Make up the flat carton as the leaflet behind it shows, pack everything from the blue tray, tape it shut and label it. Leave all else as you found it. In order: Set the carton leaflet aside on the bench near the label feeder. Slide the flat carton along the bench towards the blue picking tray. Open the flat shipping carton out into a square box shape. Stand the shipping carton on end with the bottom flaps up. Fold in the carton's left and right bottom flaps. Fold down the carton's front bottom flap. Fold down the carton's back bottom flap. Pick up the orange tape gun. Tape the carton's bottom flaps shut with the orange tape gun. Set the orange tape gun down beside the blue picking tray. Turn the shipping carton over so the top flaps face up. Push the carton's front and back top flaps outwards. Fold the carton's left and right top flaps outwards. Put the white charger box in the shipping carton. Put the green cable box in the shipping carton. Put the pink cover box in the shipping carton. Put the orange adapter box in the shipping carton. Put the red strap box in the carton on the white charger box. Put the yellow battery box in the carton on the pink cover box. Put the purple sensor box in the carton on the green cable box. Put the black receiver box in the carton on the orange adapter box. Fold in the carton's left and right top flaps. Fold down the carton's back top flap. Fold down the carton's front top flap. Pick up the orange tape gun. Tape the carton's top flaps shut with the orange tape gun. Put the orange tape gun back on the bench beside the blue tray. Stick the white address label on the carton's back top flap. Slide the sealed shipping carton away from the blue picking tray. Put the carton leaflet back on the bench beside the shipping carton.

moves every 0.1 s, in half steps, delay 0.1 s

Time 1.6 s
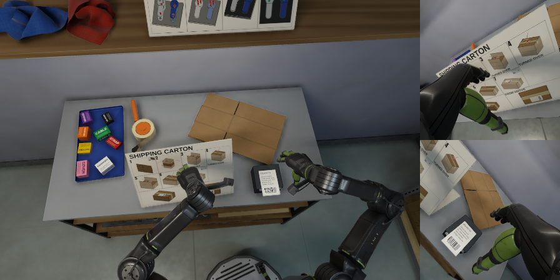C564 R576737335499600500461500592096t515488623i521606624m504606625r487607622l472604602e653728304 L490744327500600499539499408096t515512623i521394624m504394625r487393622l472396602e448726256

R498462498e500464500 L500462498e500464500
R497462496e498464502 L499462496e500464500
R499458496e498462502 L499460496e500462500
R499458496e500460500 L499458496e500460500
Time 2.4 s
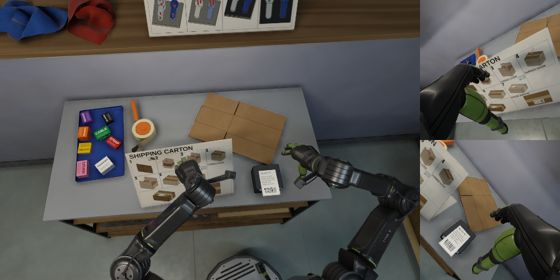C564 R576721335499600500461500592096t515488623i521606624m504606625r487607622l472604602e653710304 L490728327500600499539499408096t515512623i521394624m504394625r487393622l472396602e448709256

R497458496e500458500 L497458496e500460500
R499460496e500460500 L499460496e500462500
R499468496e502466500 L499468496e498466500
R499478496e504474499 L499478496e498476500
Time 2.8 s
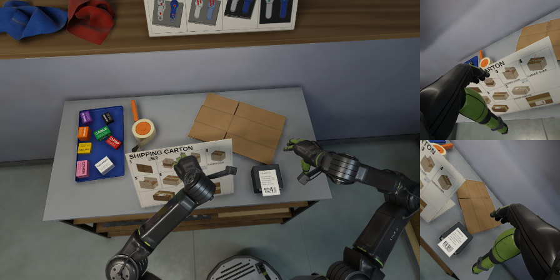C564 R576713335499600500461500592096t515488623i521606624m504606625r487607622l472604602e653702304 L490719327500600499539500408096t515512623i521394624m504394625r487393622l472396602e448701256

hold
hold
hold
hold
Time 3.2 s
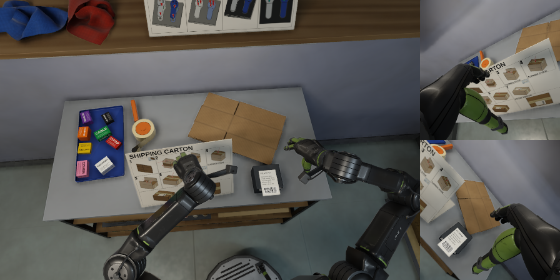C564 R576713335499600500461500592096t515488623i521606624m504606625r487607622l472604602e653701304 L490719327500600499539499408096t515512623i521394624m504394625r487393622l472396602e447699255

hold
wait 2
L500500498501498496500
L502504500503496490500
L504506499504494485500e493506495
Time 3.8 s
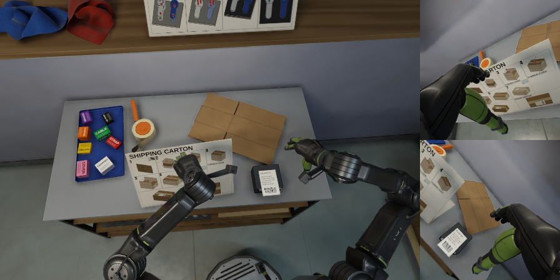C564 R576712335499600500461500592096t515488623i521606624m504606625r487607622l472604602e653701304 L490719327502600500540499408096t515512623i521394624m504394625r487393622l472396602e447700255

L504508499503490479500
L506510501504488473500e486514490
L508514503505486467500e484514486
L510516503505482463500e481514482
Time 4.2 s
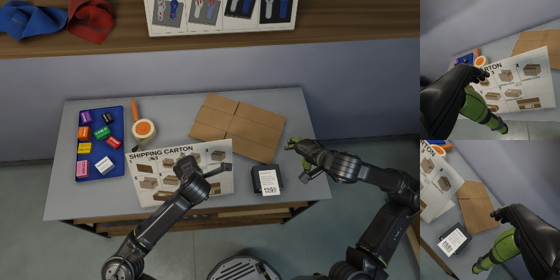C564 R576712335499600500461500592096t515488623i521606624m504606625r487607622l472604602e653700304 L493722328519598504546494412096t515512623i521394624m504394625r487393622l472396602e444703253

L512514500504478457500e479522481
L512512500503476451500e479526481
L512512500500472445500e479528479
L510508501497470440500e476530473
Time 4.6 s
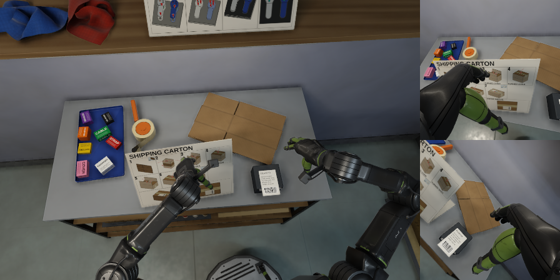C564 R576712335499600500461500592096t515488623i521606624m504606625r487607622l472604602e653700304 L497725330554583513558475422096t515512623i521394624m504394625r487393622l472396602e440708248

L508506499497466436500e475528469
L504502499494462430500e475528465
R499496496 L500500498489460425500e477530465
L495496497485458421500e476532461
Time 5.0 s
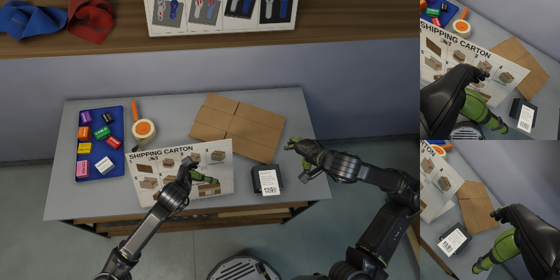C564 R576712335499600500461500592096t515488623i521606624m504606625r487607622l472604602e653700304 L500725331583547530555441441096t515512623i521394624m504394625r487393622l472396602e434714241

L487492496483456420500e476530457
R500498498 L479490495478454416500e477526453
L471490494473454411500e479526450
L463490493473454407500e480526446
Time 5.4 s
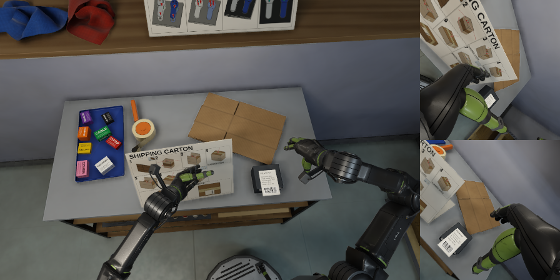C564 R576712335499600500461500592096t515488623i521606624m504606625r487607622l472604602e653701304 L496722331583500556522408468096t515512623i521394624m504394625r487393622l472396602e429720231

L454492492471454407500
L446494491466454406500
L440498488466456402500
L433500485468458400500
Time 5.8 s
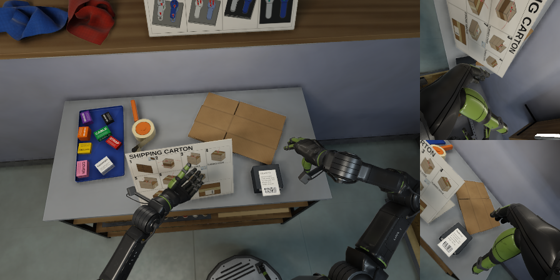C564 R576712335499600500461500592096t515488623i521606624m504606625r487607622l472604602e653701304 L485720331550471581468406487096t515512623i521394624m504394625r487393622l472396602e426725218

L429506482468458400500
L426510478468460400500
L426514474471462399500
L425518472474464401500
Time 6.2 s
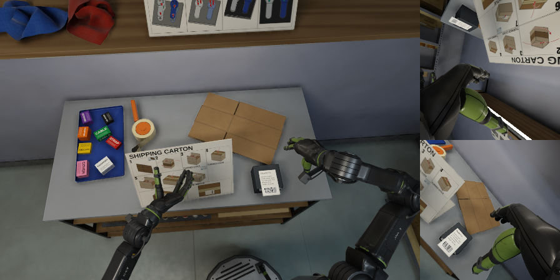C564 R576712335499600500461500592096t515488623i521606624m504606625r487607622l472604602e653701304 L467722328498475597414451486096t515512623i521394624m504394625r487393622l472396602e424727205

L425520470478466402500
L426520466483466406500
L428522464487466409500e503494449
L432520461490468413500e503488453
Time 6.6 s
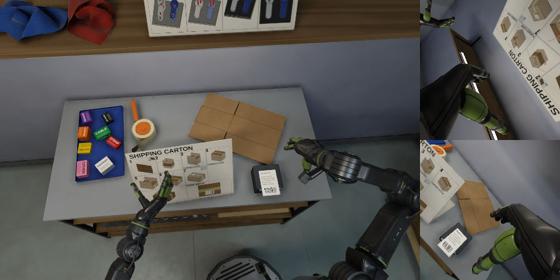C564 R576712335499600500461500592096t515488623i521606624m504606625r487607622l472604602e653700304 L447729320461509592411523460096t515512623i521394624m504394625r487393622l472396602e425726193

L436520459494470416500e506488455
L438520458499468421500
L439518458502470427500
L445520457503472433500
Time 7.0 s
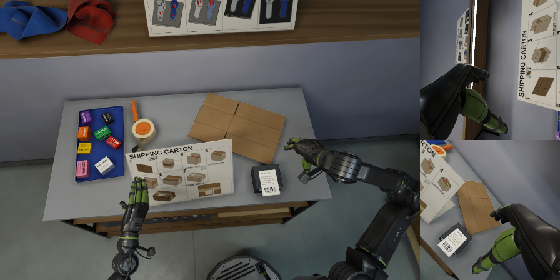C564 R576712335499600500461500592096t515488623i521606624m504606625r487607622l472604602e653700304 L434734312455534582445562444096t515512623i521394624m504394625r487393622l472396602e426723184

L450516459506472441500
L454514460507472447500
L460512461507476452500
L465510465508478458500
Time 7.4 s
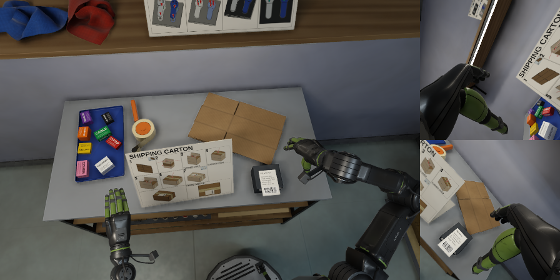C564 R576712335499600500461500592096t515488623i521606624m504606625r487607622l472604602e653700304 L422739302459552575494580441096t515512623i521394624m504394625r487393622l472396602e428720177

L469508468509480466500
L474506471508482473500
L478506475507486477500
L485504480506490483500
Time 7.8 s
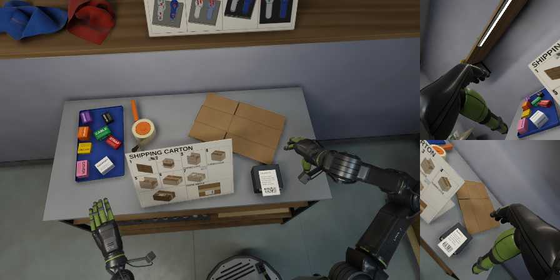C564 R576712335499600500461500592096t515488623i521606624m504606625r487607622l472604602e653700304 L416741296461556573520582447096t515512623i521394624m504394625r487393622l472396602e429718174

L490502485503492490500
L495500493501496494500
hold
L502496498
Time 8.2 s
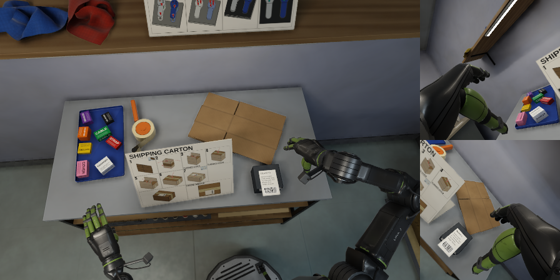C564 R576712335499600500461500592096t515488623i521606624m504606625r487607622l472604602e653700304 L414742294462557573527582449096t515512623i521394624m504394625r487393622l472396602e429717173

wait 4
L502496498
L504496497
L504496497
hold
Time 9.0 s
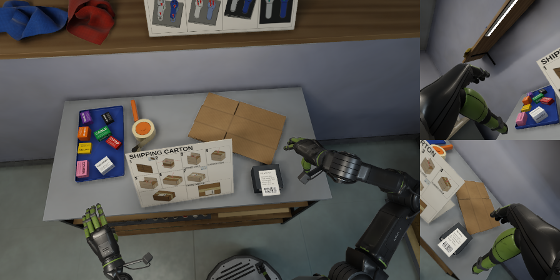C564 R576712335499600500461500592096t515488623i521606624m504606625r487607622l472604602e653700304 L414741294462557572527582449096t515512623i521394624m504394625r487393622l472396602e429717173

hold
R500498498
R495500495498500502500
R487502492495498507500
R474504486490496512500
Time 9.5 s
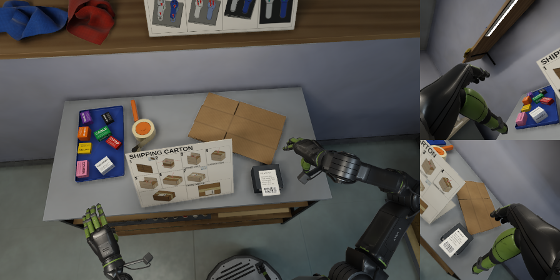C564 R574713334497600498461501592096t515488623i521606624m504606625r487607622l472604602e653701305 L414741294462557572527582449096t515512623i521394624m504394625r487393622l472396602e429717173

R461506479484496516500
R452508473479496521500e491496505
R442508464473496526500e491496505
R433504455468496531500e485500510
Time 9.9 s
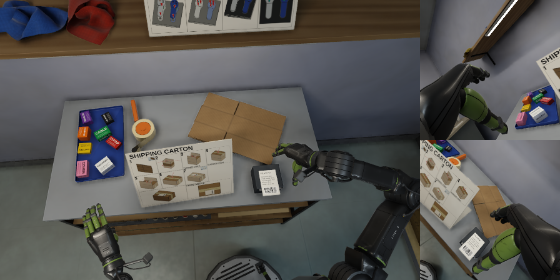C564 R563714328482597482457509590096t515488623i521606624m504606625r487607622l472604602e651700306 L414741294462557572527582449096t515512623i521394624m504394625r487393622l472396602e429717173

R426500448460496534500e484502512
R421492445450500535500e480502515
R416484437443502536500e476504518
R416474433435506540500e476504516
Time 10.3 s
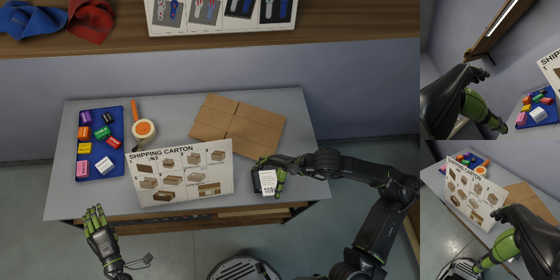C564 R542712312457572446451532581096t515488623i521606624m504606625r487607622l472604602e646701310 L414741294462557572527582449096t515512623i521394624m504394625r487393622l472396602e429717173

R416460435427510539500e474508518
R419448439418512536500e470506518
R420438449410516533500e468506519
R422428465401520530500e466508519
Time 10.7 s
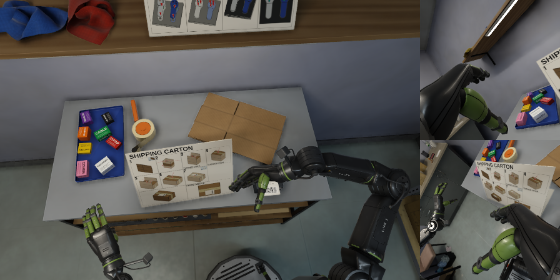C564 R523697299438514423446563555096t515488623i521606624m504606625r487607622l472604602e639702314 L414741294462557572527582449096t515512623i521394624m504394625r487393622l472396602e429717173

R427424482394522525500e466504517
R430428504388524520500e462506518
R431436528383528515500e460508518
R435450552378530509500e458512518
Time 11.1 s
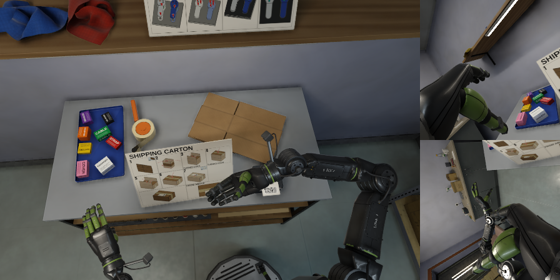C564 R508682302429455446442581509096t515488623i521606624m504606625r487607622l472604602e631703318 L414741294462557573527582449096t515512623i521394624m504394625r487393622l472396602e429717173

R438470575373532504500e456512516
R443490593369534502500e456510514
R448510606367534501500
R459526613367536501500
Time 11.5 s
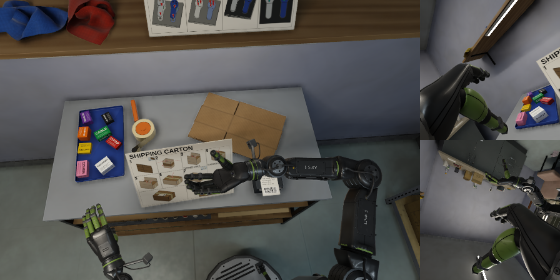C564 R494678324425438524436558450096t515488623i521606624m504606625r487607622l472604602e621705321 L414741294462557572527582449096t515512623i521394624m504394625r487393622l472396602e429717173

R471536611367538503500
R483540605368538509500e451516509
R491538594368536513500e453524509
R499536581369532517500e454522506
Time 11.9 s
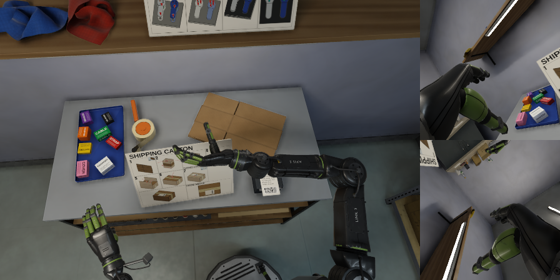C564 R489690350443493582419494442096t515488623i521606624m504606625r487607622l472604602e611708323 L414741294462557572527582449096t515512623i521394624m504394625r487393622l472396602e429717173

R505528564372530522500e454518505
R508526545372528524500e458520502
R510524527372526524500e460520502
R507522507374522524500e460522500
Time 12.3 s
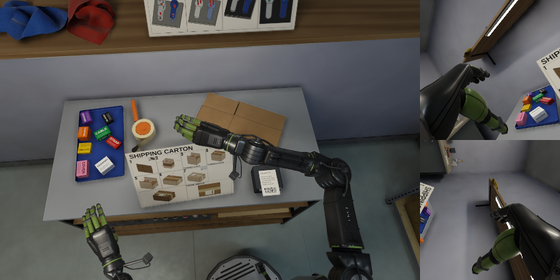C564 R490699360454568557418443502096t515488623i521606624m504606625r487607622l472604602e602712323 L414741294462557573527582449096t515512623i521394624m504394625r487393622l472396602e429717172

R503522492376518522500e462518499 Le498500502
R501532476377514515500e463522497
R497522462382512509500
R496534456387510498500
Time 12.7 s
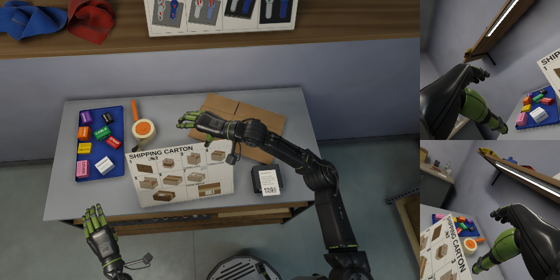C564 R489707352449585486425465557096t515488623i521606624m504606625r487607622l472604602e594716323 L414741294462557572527582449096t515512623i521394624m504394625r487393622l472396602e429717172

R495528454400510490500
R495530454415510484500
R496530458428512480500
R499528464440512476500
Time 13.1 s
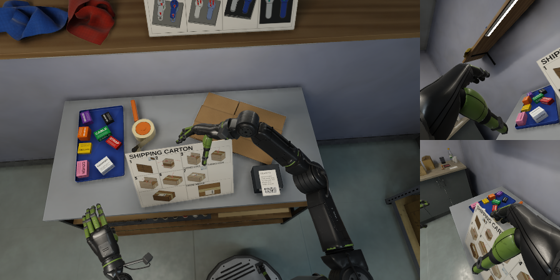C564 R488713342455570444429510569096t515488623i521606624m504606625r487607622l472604602e586717322 L414741294462557572527582449096t515512623i521394624m504394625r487393622l472396602e429717172

R500526472450510475500e469486492
R501522476460508477500e475484493
R503518479469508480500
R506514483475508483500
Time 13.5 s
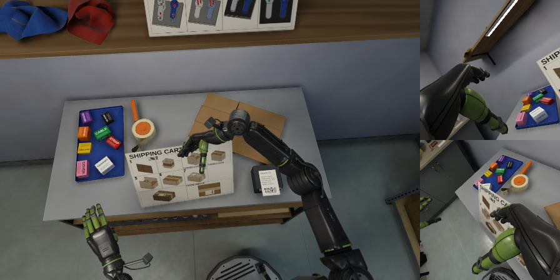C564 R488718336462556426438544565096t515488623i521606624m504606625r487607622l472604602e582715320 L414741294462557573527582449096t515512623i521394624m504394625r487393622l472396602e429717172

R504510487482506486500
R503506492489502492500
R503502493495500495500
hold
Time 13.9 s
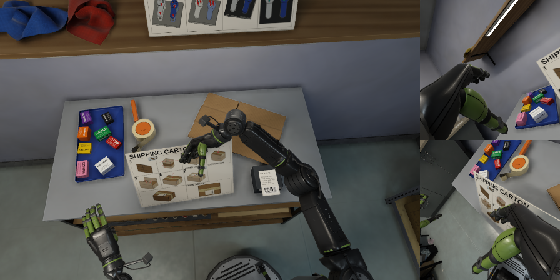C564 R488720334464551422444555562096t515488623i521606624m504606625r487607622l472604602e579714320 L414741294462557572527582449096t515512623i521394624m504394625r487393622l472396602e429717172

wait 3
R504496499
R506494497
hold
hold
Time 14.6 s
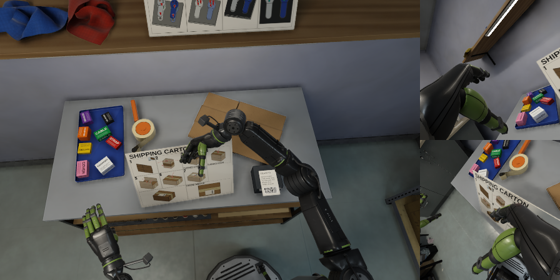C564 R488719333464551422444555562096t515488623i521606624m504606625r487607622l472604602e580714320 L414741294462557572527582449096t515512623i521394624m504394625r487393622l472396602e429717172

hold
B501501499
B505507493
B512517484
R498500500 B519528473
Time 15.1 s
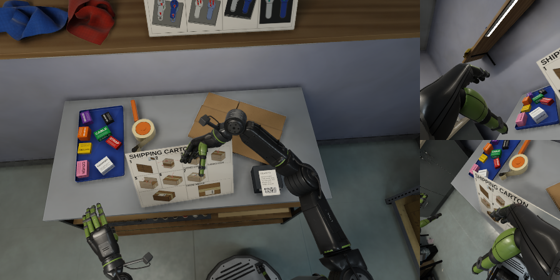C564 R489719336462551423445555563096t515488623i521606624m504606625r487607622l472604602e578714320 L414740298463557573525582449096t515512623i521394624m504394625r487393622l472396602e424717176

B526537465
B531544458
B535549454
B536550452
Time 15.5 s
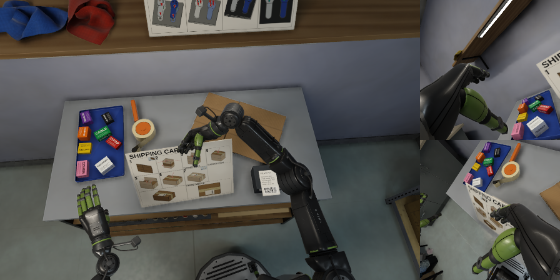C564 R481719347455551427452555568096t515488623i521606624m504606625r487607622l472604602e569714322 L403741317471557577520582446096t515512623i521394624m504394625r487393622l472396602e399717198

B536549452
B534546454
L510492497 B530542459
B524535467
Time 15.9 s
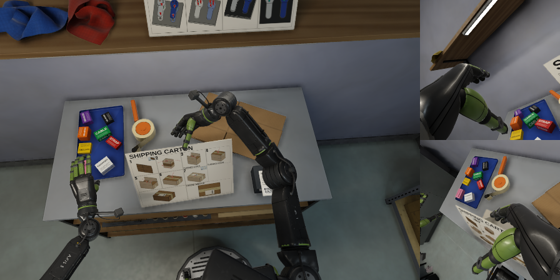C564 R476719363445551434463555574096t515488623i521606624m504606625r487607622l472604602e560714326 L394742345483558580512582444096t515512623i521394624m504394625r487393622l472396602e374717227

B518526476
B511515485
hold
hold
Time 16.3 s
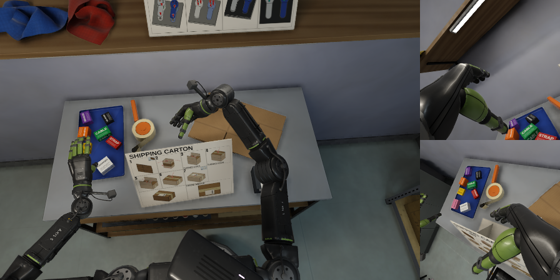C564 R474719371441551438467555577096t515488623i521606624m504606625r487607622l472604602e557715328 L391742358488558581509582443096t515512623i521394624m504394625r487393622l472396602e366716238

hold
hold
hold
hold
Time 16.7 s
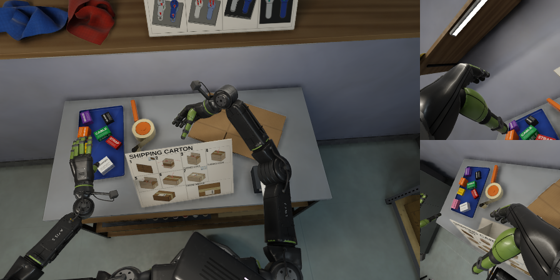C564 R475719370441551438467555577096t515488623i521606624m504606625r487607622l472604602e556714328 L392741357488557581508582443096t515512623i521394624m504394625r487393622l472396602e366717238

hold
hold
hold
hold
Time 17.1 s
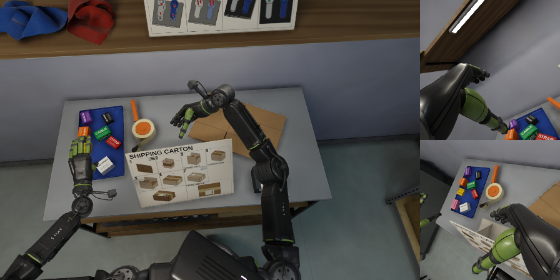C564 R474719371441551438467555577096t515488623i521606624m504606625r487607622l472604602e557714328 L391741357488557581509582443096t515512623i521394624m504394625r487393622l472396602e366717238

R505540493t500508501i500493501m500492500r500492500l500494503
R507580489500498500500t500512501i500488501m500488500r500488500l500491505
R508590485t500512501i500486501m500488500r500488500
R509576480t500512500i500488500m500488500r500488500l501494503
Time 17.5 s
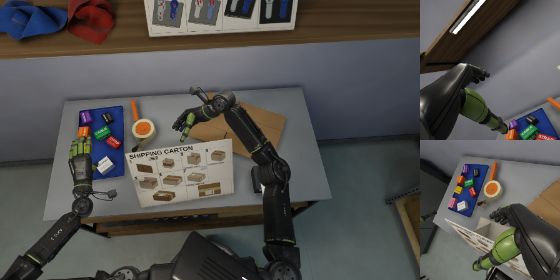C564 R475730369441551437467555576085t515497624i521596626m504597625r488598622l472598606e561724327 L391741357488557581509582443096t515512623i521394624m504394625r487393622l472396602e366717238

R508560475t500512500i500489500m500488500r500488500l501491503
R506548473t500513500i500489500m500488500r500488500l501490502
R506544471t500513500i500489500m500488500r500488500l500489501
R506540473t500511500i500489500m500488500r500488500l500488500
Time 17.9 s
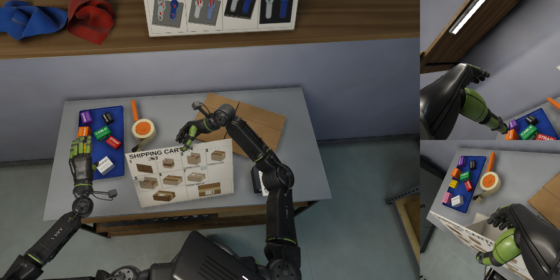C564 R476743364441551438467555577056t515511624i521582626m504583625r488583622l473587609e567734325 L391741357488557581509582443096t515512623i521394624m504394625r487393622l472396602e366717238

R506524483t500502500i500498500m500499500r500494500l500493500e515514494
Rt501514498i500492499m500496499r500495500l500493500
Rt500502500i500497500m500497500r500498500l500497500
Rt500499500i500499500m500498500
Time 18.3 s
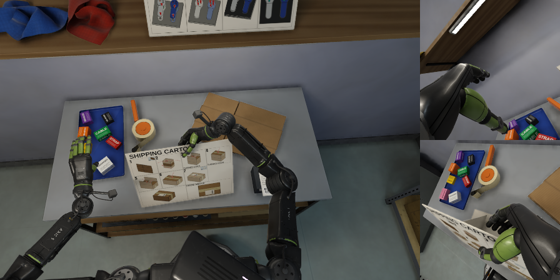C564 R477748362441551438467555577037t516522624i521573625m504576625r488574622l473576609e569736324 L391741357488557581509582443096t515512623i521394624m504394625r487393622l472396602e366717238

R502498498t500508499i500494499m500496500r500494500l500494500
Rt500503500i500495500m500495500l500495500
Rm500495500r500495500l500495500
Rt500501501i500497501m500495500r500495500l500495500
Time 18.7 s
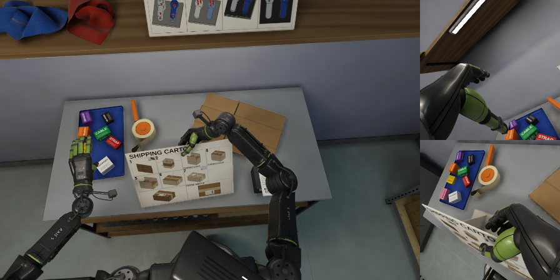C564 R477748362441551437467555576028t515526624i521568625m504570625r488568622l473571609e569736324 L391741357488557581509582443096t515512623i521394624m504394625r487393622l472396602e366717238

Ri500495500m500495500r500495500l500495500
Rt500503500i500495500m500495500r500495500l500495500
Rt500505500i500494500m500495500r500495500l500495500
Ri500495500m500495500r500495500l500495500
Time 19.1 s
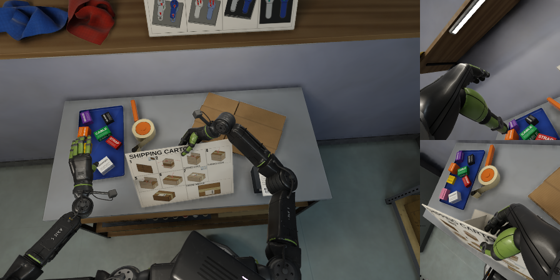C564 R477748362441551437467555576020t515529624i521562626m504564625r488562622l472564609e569736324 L391741357488557581509582443096t515512623i521394624m504394625r487393622l472396602e366717238

Rt500504500i500494500m500495500r500495500l500495500
Rt499504500i500494500m500495500r500494500l500495500
Rt499505500i500494500m500495500r500494500l500495500
Rt500505500i500494500m500495500r500494500l500495500
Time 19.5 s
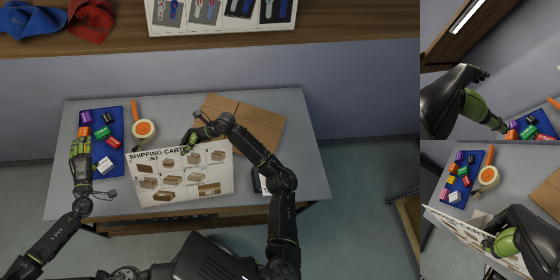C564 R477748362441551437467555576010t515533624i521556626m504559625r488556622l472559609e569736324 L391741357488557581509582443096t515512623i521394624m504394625r487393622l472396602e366717238

Rt500505500i500495500m500495500l500495500
Rt500501500m500495500
Rt500504499i500496499m500499500r500495500l500495500
Rt502518494i499489496m500497498l500495500
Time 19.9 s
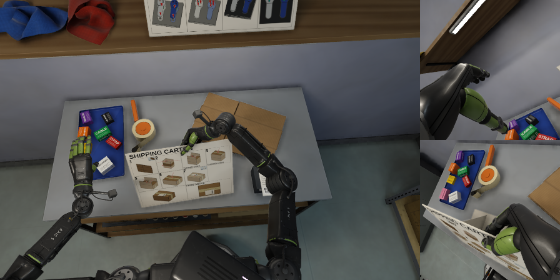C564 R477748362441551437467555576002t515536625i521552626m504553625r488551622l472554609e569736324 L391741357488557581509582443096t515512623i521394624m504394625r487393622l472396602e366717238

Rt504531486i498483492m500495496
Rt505536481i498479490m500493495
Rr501495497
Rt503535482i495477489m501494498r502493496
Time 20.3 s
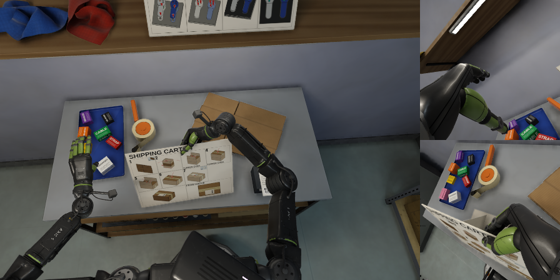C564 R477748362441551437467555577000t515539624i521552626m503551623r487549622l472549609e569736324 L391741357488557581509582443096t515512623i521394624m504394625r487393622l472396602e366717238

hold
Rt504534482
Ri497477489m500494497r501494497
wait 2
R504476499
